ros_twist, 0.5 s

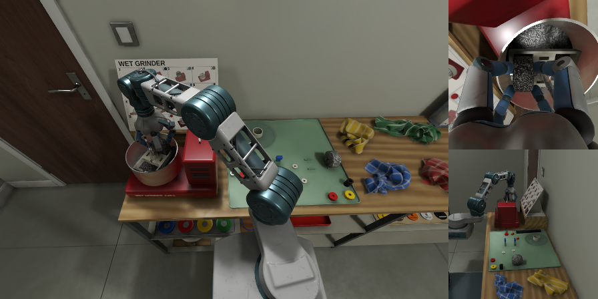R 512 426 189, 0 0 -100, -36 93 0, 53, tips 0 -36 156, 37 0 157, 0 36 156, -36 0 157. Base. Camera 16 163 774, 62 0 -79, -1 -100 0

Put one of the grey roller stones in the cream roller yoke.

twist: {linear: {x: 0.000, y: 0.000, z: -0.031}, angular: {x: 0.00, y: 0.00, z: 0.00}}
gripper: {position: 0.039}
thumb: {thumb_x: 0.000, thumb_y: 0.000, thumb_z: 0.000}
index: {index_x: 0.000, index_y: 0.000, index_z: 0.000}
middle: {middle_x: 0.000, middle_y: 0.000, middle_z: 0.000}
ring: {ring_x: 0.000, ring_y: 0.000, ring_z: 0.000}
cmd_vel: {linear: {x: 0.000, y: 0.000}, angular: {z: 0.000}}
